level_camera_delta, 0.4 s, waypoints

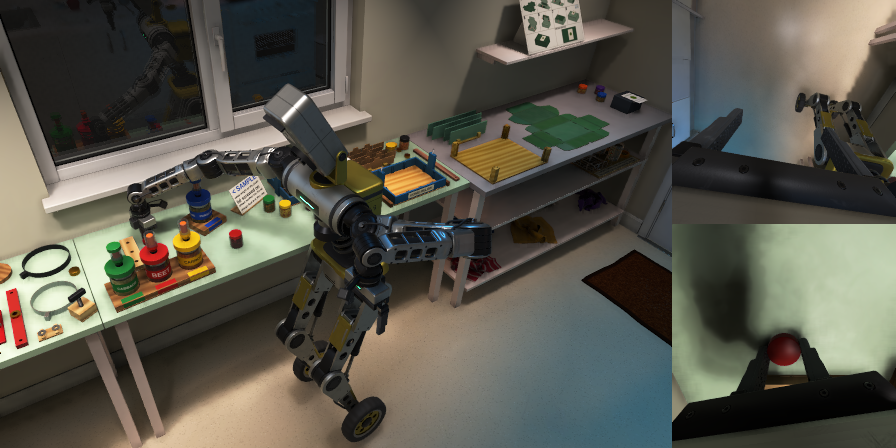R -696 1292 1535, 0 100 0, 71 0 -70, 42. L 84 972 878, 0 100 0, -60 0 80, 110. Base. Camera 1307, 1 62 79, 100 -1 0

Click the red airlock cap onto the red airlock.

R501453497500500501490 B500500500
